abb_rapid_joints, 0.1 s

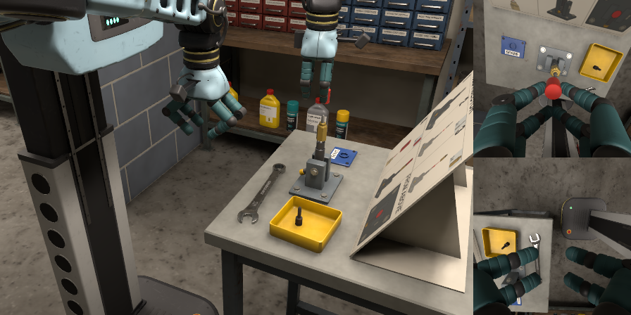R joints 107 32 -112 130 93 -72 -87, 320 -71 200, 0 0 -100, -100 -3 0, 29, tips 19 -22 109, 19 23 109, -19 22 109, -19 -22 109. L joints 84 44 -85 107 -94 92 -17, 455 151 223, 0 1 -100, 18 -98 -1, 14, tips 18 16 130, 19 -14 131, -19 -5 129, -19 7 129. Torso joints 807. Base. Camera 682 -688 575, -38 77 -51, 90 43 -1
T_ROB_R: MoveAbsJ [107.0,32.3,-111.8,129.6,93.1,-71.6,-87.4], vmax, fine, tool0;
T_ROB_R: g_MoveTo 28.9;
T_ROB_R: Set_thumb [18.6,-22.4,108.9];
T_ROB_R: Set_index [18.6,22.7,108.8];
T_ROB_R: Set_middle [-18.6,22.0,108.5];
T_ROB_R: Set_ring [-18.6,-22.3,108.6];
T_ROB_L: MoveAbsJ [84.5,44.1,-85.4,106.6,-93.7,92.1,-17.2], vmax, fine, tool0;
T_ROB_L: g_MoveTo 14.1;
T_ROB_L: Set_thumb [18.5,16.3,130.3];
T_ROB_L: Set_index [18.6,-13.9,130.8];
T_ROB_L: Set_middle [-18.6,-4.5,128.5];
T_ROB_L: Set_ring [-18.6,6.6,128.7];
Set_torso [807.5];
Set_base [0.0,0.0,0.0];

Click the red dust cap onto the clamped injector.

T_ROB_R: MoveAbsJ [106.9,32.3,-111.9,129.6,93.0,-71.5,-87.4], vmax, fine, tool0;
T_ROB_R: g_MoveTo 29.1;
T_ROB_R: Set_thumb [18.6,-22.2,108.4];
T_ROB_R: Set_index [18.6,22.7,108.4];
T_ROB_R: Set_middle [-18.6,21.6,108.4];
T_ROB_R: Set_ring [-18.6,-21.7,108.2];
T_ROB_L: MoveAbsJ [82.6,42.9,-88.1,105.4,-96.3,88.3,-17.3], vmax, fine, tool0;
T_ROB_L: g_MoveTo 0.0;
T_ROB_L: Set_thumb [18.5,4.3,125.8];
T_ROB_L: Set_index [18.6,4.7,122.2];
T_ROB_L: Set_middle [-18.6,8.4,121.7];
T_ROB_L: Set_ring [-18.6,-5.8,121.9];
Set_base [0.1,-0.1,0.0];
